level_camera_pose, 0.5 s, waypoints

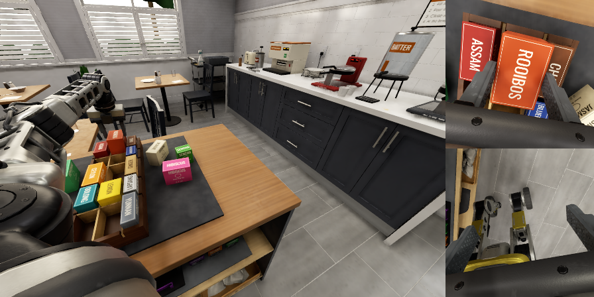R 291 204 13, 0 100 0, 81 0 -58, 110. L -452 337 579, -14 99 10, 91 9 41, 57. Base. Head 35 35. Camera 470, 0 58 81, 100 0 0
R573551253500600500581500442110 L387584395486599510591509541057 B500500500 E500500

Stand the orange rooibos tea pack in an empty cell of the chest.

L385590394492599513591502541055
